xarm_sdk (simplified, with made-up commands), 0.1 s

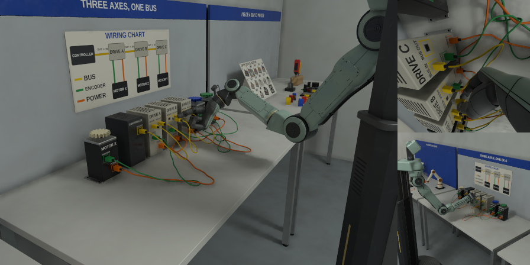R 487 570 140, -21 98 0, 0 0 -100, 0, tips 19 43 149, 21 70 151, 8 54 75, -14 52 67. Base. Camera -804 575 521, 94 -6 -32, -6 -100 0
arm.set_servo_cartesian([486.5, 569.6, 139.8, -89.9, -0.2, 12.2])
arm.set_gripper_position(0)
arm.move_thumb(19.2, 43.4, 148.9)
arm.move_index(21.2, 70.3, 150.8)
arm.move_middle(8.2, 54.2, 75.5)
arm.move_ring(-13.7, 51.5, 67.4)
base.move(0.0, 0.0, 0.0)

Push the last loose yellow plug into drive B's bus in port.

arm.set_servo_cartesian([488.8, 573.5, 134.7, -89.9, -0.3, 11.7])
arm.move_thumb(21.2, 60.4, 143.9)
arm.move_index(24.2, 52.3, 144.8)
arm.move_middle(8.2, 53.9, 75.2)
arm.move_ring(-13.7, 51.2, 67.2)
